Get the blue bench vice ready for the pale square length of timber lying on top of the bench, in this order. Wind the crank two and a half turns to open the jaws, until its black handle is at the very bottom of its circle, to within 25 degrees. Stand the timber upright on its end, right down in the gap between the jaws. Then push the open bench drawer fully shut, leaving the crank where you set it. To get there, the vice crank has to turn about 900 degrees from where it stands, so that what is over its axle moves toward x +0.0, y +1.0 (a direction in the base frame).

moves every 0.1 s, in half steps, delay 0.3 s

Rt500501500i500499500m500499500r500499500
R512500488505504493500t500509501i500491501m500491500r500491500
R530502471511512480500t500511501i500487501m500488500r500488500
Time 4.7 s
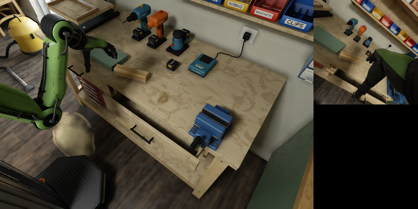C552 R438620399500600500562500578096t515488623i521606624m504606625r487607622e399629343

R553498448518518471500t500515501i500486501m500488500r500488500
R573492427519526465500t500513500i500488500m500488500r500488500
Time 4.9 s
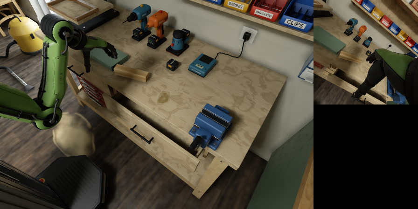C552 R439620398502600501563498577096t515490624i521603625m504604625r487604622e399629342

R583482416517528465500t500513500i500488500m500488500r500488500
R585478413512528472500t500513500i500489500m500488500r500488500
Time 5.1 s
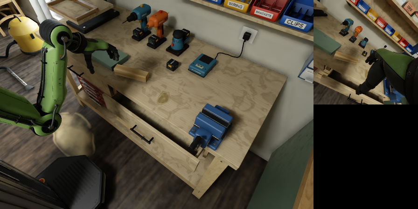C552 R445620394512599506567487573080t515499624i521593625m504595625r488595622e401631332

R585472415509530479500t500513500i500488500m500488500r500488500
R585470417505532481500t500511500i500488500m500488500r500488500
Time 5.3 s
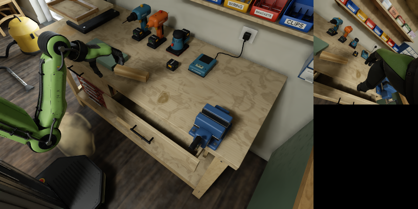C552 R454618385526596511572474564064t515507624i521585626m504588625r488588622e407630315

R583468416502532484500t500509500i500494500m500489500r500489500
R583466414500534486500t500502500i500495500m500495500r500495500
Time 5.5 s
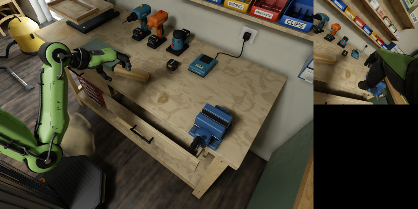C552 R463615376534593511576466555050t515515624i521578626m504581625r488581622e417624300

R583464414500538486500t500502500m500496500r500497500
R583464414500540486500t500503499i500496499
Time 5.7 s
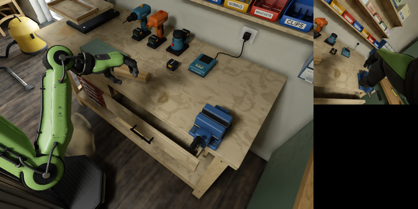C552 R472612368541591508579460546036t515521624i521572626m504573625r488573622e426613287

R583464416500540484500t501514497i500491498m500495499
R581464416501542482500t500504499i500497499m500499499
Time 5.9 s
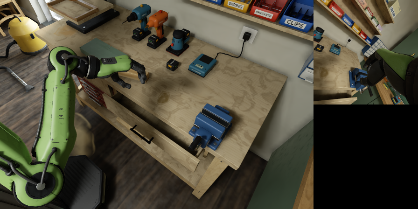C552 R481609359546589502583456535034t515522624i521570626m504571625r488571622e434601278

R581466414503544479500t500498501i500502501m500501500
R580468412503544479500
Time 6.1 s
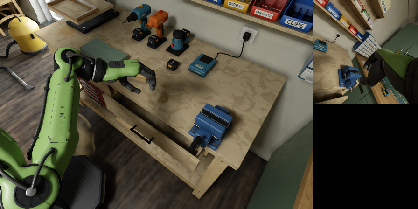C552 R490605350551586495584452523027t515526624i521567625m504569625r488570622e440587272

R579468412505544477500
R579470412509544475500
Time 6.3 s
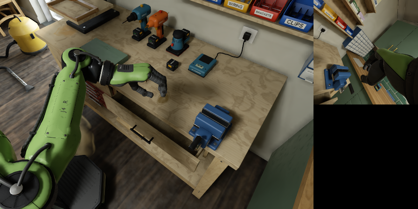C552 R498602340555583488583446509024t515529623i521566625m504568625r488570622e444574269

R577472412510542472500
R575472413512540472500
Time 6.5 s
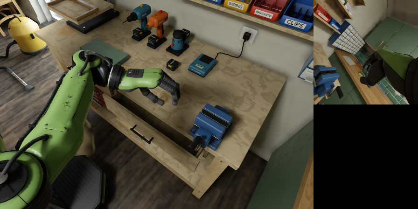C552 R507598331559578480579439495029t515525624i521569626m504569625r488570622e446565269

R562476423511532474500
R546482439509524481500
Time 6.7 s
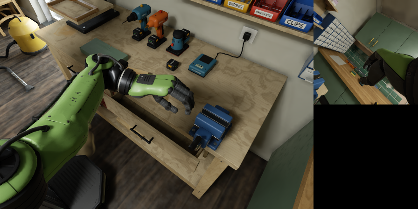C552 R516595322563573474571432481030t515525625i521569626m504570625r488570622e448558269

R527488464506514487500
R510494484
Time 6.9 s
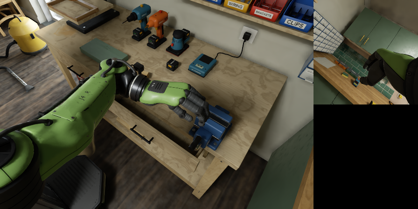C552 R523592313566568469561427470030t515525625i521569626m504570625r488570622e449554270

hold
R498500500
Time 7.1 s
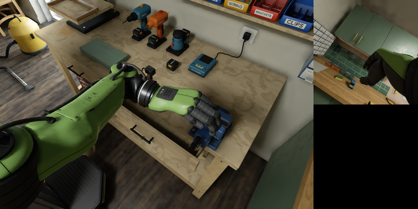C552 R526591309568566467556425465030t515525625i521569626m504570625r488570622e449553270

hold
R500502500
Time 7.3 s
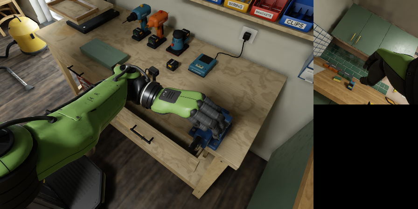C552 R527591308568565467555424464030t515525625i521569626m504570625r488570622e449553271

R500508500e500510500
R498518500e500520500
R498526500e500530500
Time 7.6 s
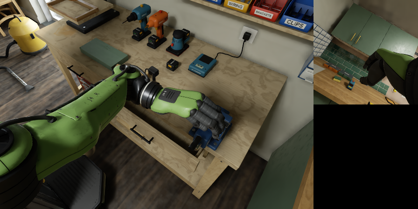C552 R527591308568565467555424464030t515525625i521569626m504570625r488570622e449553271

R500534502e500538500
R500542502e500546500
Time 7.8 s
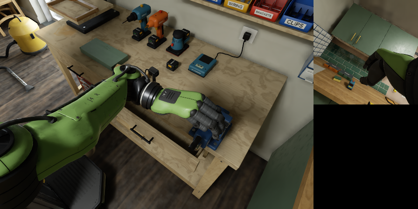C552 R527592308568565467555425464030t515525625i521569626m504570625r488570622e449554271

R500548500e500548500
R500554500e500546500
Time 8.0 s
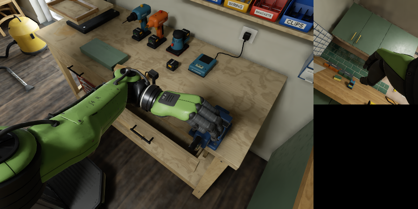C552 R526595308568565467555425464030t515525625i521569626m504570625r488570622e449558271

R500556500e500546500
R500552502e500546500
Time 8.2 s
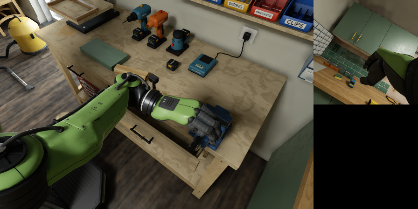C552 R527600308568565467555425464030t515525625i521569626m504570625r488570622e449563271

R500550502e500548500
R500546502e500548500
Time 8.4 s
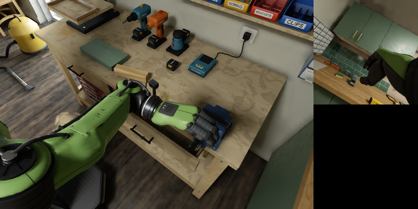C552 R527606308568565467555425465030t515525625i521569626m504570625r488570622e449568271

R500546502e500548500
R500546502e500548500
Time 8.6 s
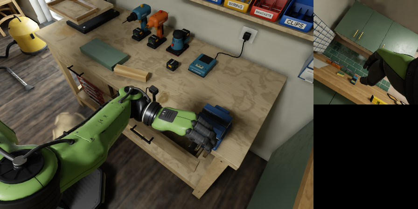C552 R527611308568565468555425465030t515525625i521569626m504570625r488570622e449573271

R498546502e500548500
R500546502e500548500
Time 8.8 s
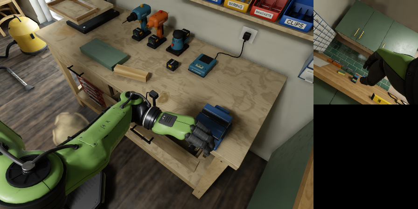C552 R527616308568565468555425465030t515525625i521569626m504570625r488570622e449578271

R500548502e500548500
R500548502e500548500
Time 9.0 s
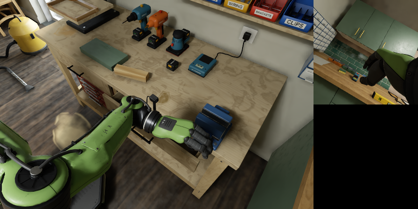C552 R527621308568565468555425465030t515525625i521569626m504570625r488570622e449583271

R500548502e500548500
R500546502e500548500
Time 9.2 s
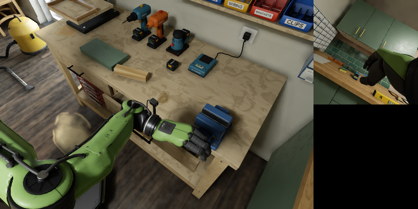C552 R527626308568565468555425465030t515525625i521569626m504570625r488570622e449588271

R500546502e500548500
R500550502e500548500
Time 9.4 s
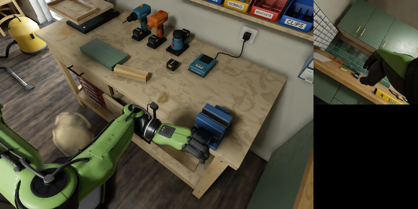C552 R527631308568565468555425465030t515525625i521569626m504570625r488570622e449593271

R500548502e500548500
R500548500e500548500
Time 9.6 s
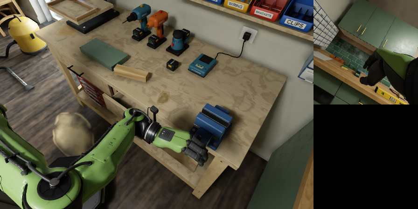C552 R527636308568565468555425465030t515525625i521569626m504570625r488570622e449598271

R500546502e500548500
R500546502e500548500
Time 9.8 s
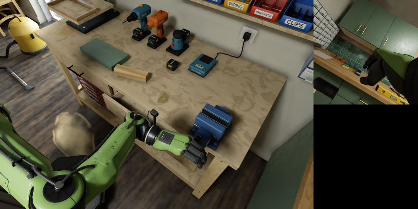C552 R527641308568566468556425465030t515525625i521569626m504570625r488570622e449603271

R500546502e500548500
R498548502e500548500
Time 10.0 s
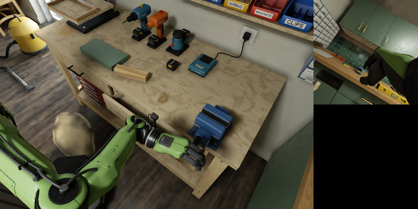C552 R527646308568565468555425465030t515525625i521569626m504570625r488570622e449608271

R498548502e500548500
R500544502e500548500
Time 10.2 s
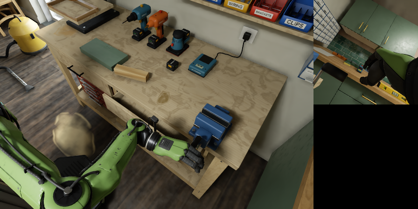C552 R527651308568565468555425465030t515525625i521569626m504570625r488570622e449613271

R500538500e500550498
R500528500e500542498
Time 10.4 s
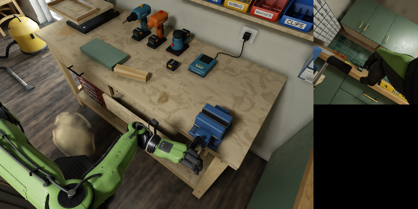C552 R526656308568565468555425465030t515525625i521569626m504570625r488570622e449618271

R500520500e500526500
R500510500e500512500
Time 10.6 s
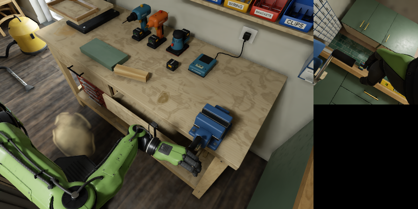C552 R527660308568565467555425465030t515525625i521569626m504570625r488570622e449623271

hold
hold
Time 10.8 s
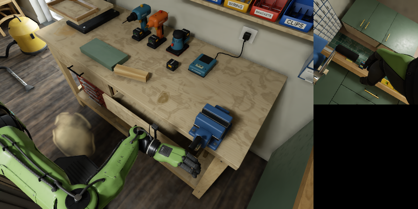C552 R527663308568565467555425464030t515525625i521569626m504570625r488570622e449626271

hold
R508500513505494503500t500506500i500494500m500495500r500495500
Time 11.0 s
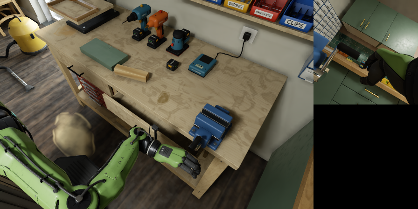C552 R527664308568565467555425464030t515525625i521569626m504570625r488570622e449626271

R518498528509488509500
R526500539514484516500i500493500m500495500r500495500
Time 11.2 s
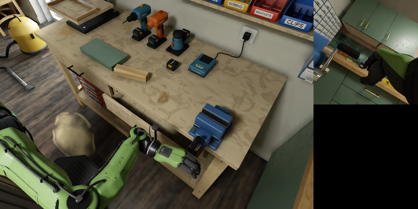C552 R527664308568565467555425464030t515525625i521569626m504570625r488570622e449626271

R533504548517482520500t500505500i500493500m500495500r500495500
R531506548517486518500t500504500i500494500m500495500r500495500
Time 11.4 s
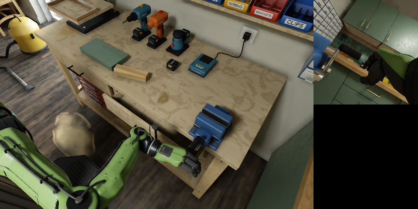C552 R528664311567568472559427464022t515528625i521565626m504566625r488567622e448629270

R523506545514490514500t500504500i500493500m500495500r500495500
R492506546512494510500t500505500i500493500m500495500r500494500
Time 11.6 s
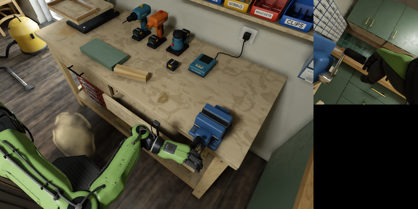C552 R531664316563575480566434464017t515531625i521561626m504564625r488564622e447639270

R460512548509496509500t500505500i500493499m500495500r500494500
R440532549510496513500t500505500i500497499m500495500r500494500
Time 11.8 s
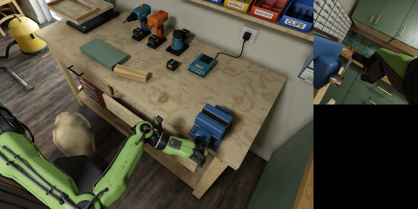C552 R534665321559579486571440463011t515533625i521557626m504560625r488561622e447649274

R432558550512496516500t500505500m500495500r500494500
R438580545515498518500t500505500m500495500
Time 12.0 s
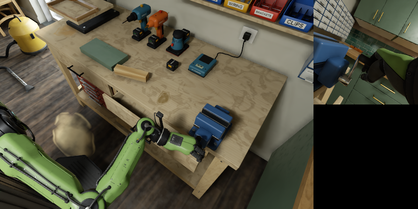C552 R531666326557582490574444462005t515536625i521555627m504557625r488557622e447653277

R448594536515498518500t500505498i500495499m500499499r500494500
R465602523512498516500t502517492i499488495m500497497
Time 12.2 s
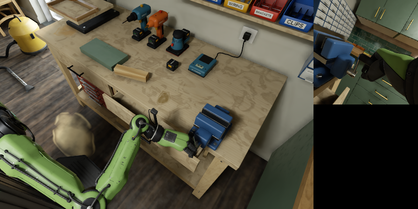C552 R524672332552585494577450460000t515539625i521553626m504554625r487554622e445659280

R481606511510498517500t504530483i498479490m501493495
R503608494508498513500t505533480i497477488m501492495
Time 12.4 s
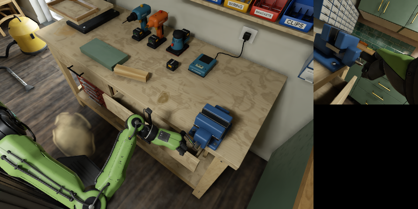C552 R518682336546589500581458458000t515542625i521554626m504552625r487551622e443665281

R525604476505500509500t504523487i498483492m500495498
R548586455t503514493i499488495m500497499r500502500
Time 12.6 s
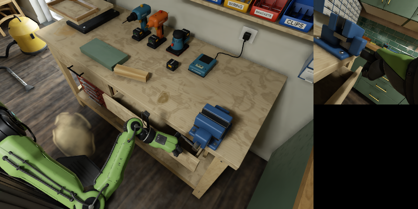C552 R515692338541591503583465457000t514545622i521552625m504551623r487548622e440671282

R566562440500500498500t501505497i499493497m499500500r500503500
R579528430497500492500t500497500i499498499m500502501
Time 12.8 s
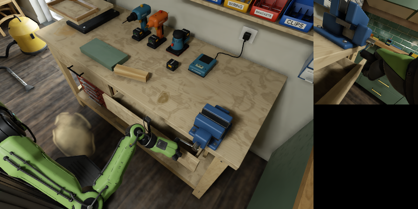C552 R517703336537593505585469457000t514548621i522551625m505551623r487548622e437673282

R586496425494502489500t500495501i499499500m499503501r500498500
R585466429492502487500m500502501
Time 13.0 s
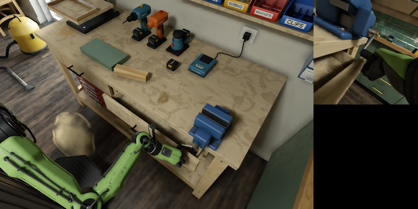C552 R524711331537593506585469457000t514546622i523551625m504551624r488549622e437673281

R578448437490502487500i500499500
R567426446490500485500t502516493i499491496m501496498
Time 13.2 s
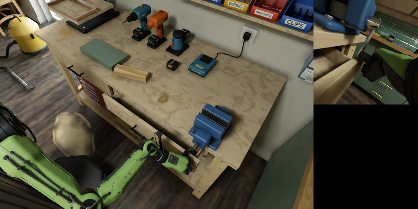C552 R532711323540591503583465457000t514542622i522551625m504553624r487550622e438670280

R556408456490500483500t505532483i498482490m501491495
R538394470488502484500t507539476i497478487m501489494
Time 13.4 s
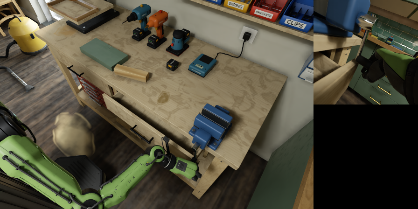C552 R540706316544590500581460458000t514540623i522551625m504554625r487548622e441667279

R520386485488502484500t506529483i498483491m500492496
R496384503488502484500t505520490i500488495m500495498
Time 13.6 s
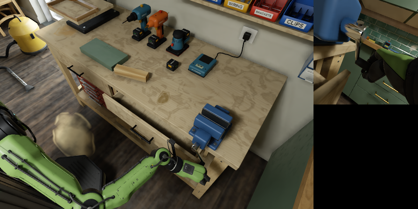C552 R546698311549587496579454460000t513544621i521549624m504551623r488547622e443661278

R478390517488502484500t503511494i501493497m500497499
R455406537490504487500t502502498i500498499m500500501
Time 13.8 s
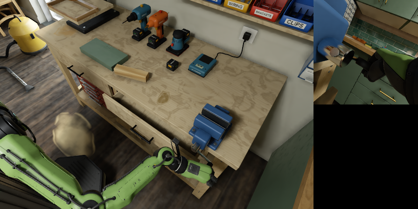C552 R549686309554584492576447461000t512547620i521548624m504552624r488547622e445655276

R437426551493504493500t502504498m500499499
R420454566498502500500t504519490i497491495m501494496
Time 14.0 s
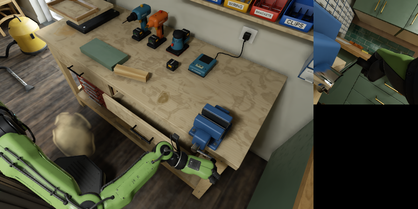C552 R547675310560579488572441463000t513548620i524545623m504552624r488547622e446648273

R409486571505498505500t507530482i496478488m501489494
R409524571510496513500
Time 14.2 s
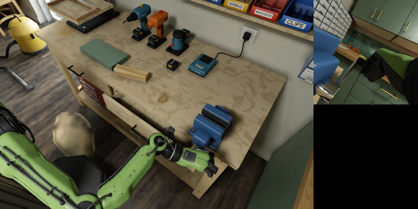C552 R541667314562577485569437464000t513548619i523549624m503553625r488547622e447644272

R420550562513496518500t503517490i495484491
R431570552513496520500t505513492i497482489
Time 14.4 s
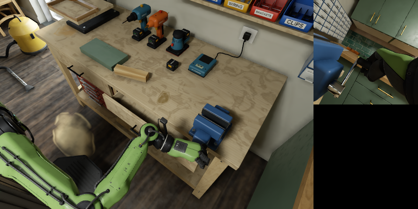C552 R532664321561578486570439463000t515557615i525545622m504551623r488547622e447646273

R443590542515494520500t507517489i499483491m502494497
R458604530515496520500i498483491
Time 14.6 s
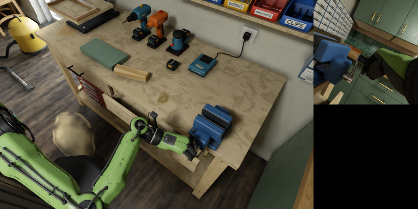C552 R524669328556582490574445461000t512560614i520544622m502548622r488547622e446653275

R470608518513498518500
R485574508508498513500t508517488i498482489
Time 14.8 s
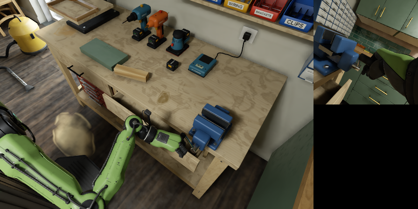C552 R518678333551586496578452460000t512560614i520544622m502548622r488547622e444660277

Rm502493496
R498504500
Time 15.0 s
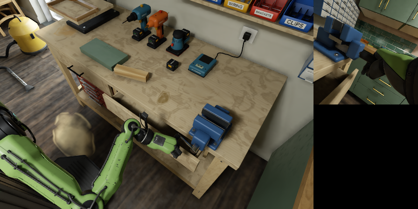C552 R514689335544590501581460458000t513561614i521545623m502548622r488547622e440666278

Rt506514492i499485492m502494497
R500498502500500500500t504507497i500490494m502496498
